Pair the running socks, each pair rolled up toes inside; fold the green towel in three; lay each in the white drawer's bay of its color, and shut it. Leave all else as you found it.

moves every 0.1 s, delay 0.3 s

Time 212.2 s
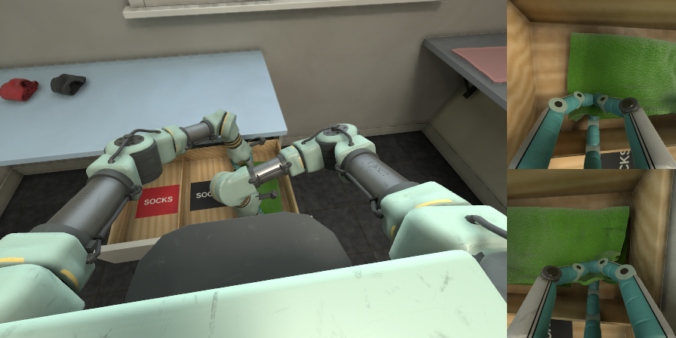C556 R501665320529595514464524410006t500489645i508496642m491509646e549589327 L495665365532595495559476423003t500508645i505499643m486496647e437584315 E492556

R491482499t500492502i510515503m490503501 L492481497t500509501i510492503m495495500
R491473499t500488500i511511501m483508500 L492472497t500512500i511493501m490493500
R491463498t500498500i502503500m487506501 L493463497t500502500i502499500m494496501e481484503
R494450499t500491500i507503500m482510500 L495451496t500509500i508496500m491495501
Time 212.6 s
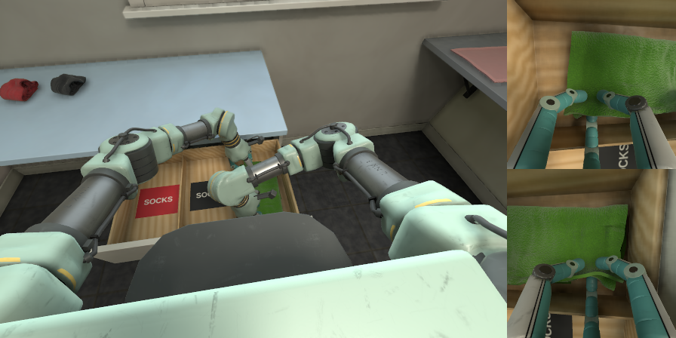C556 R500663320529595514465524410027t500477646i520508646m483510646e548588328 L493663365532595495559476423024t500521647i517490646m483490646e435583315 E492556

R497440499501500500500t500496500i503501500m490506500 L498440494t500503500i503498500m497499500
R499433499t500492500i507504500m495504500e496444516 L500433492t500510500i510495500m492496500
R500430499i504502500m502500500 L501430491t500502500i503499500m498499500
R501430499t500494500i505503500m501500500 L502429491t500508500i507496500m493496500
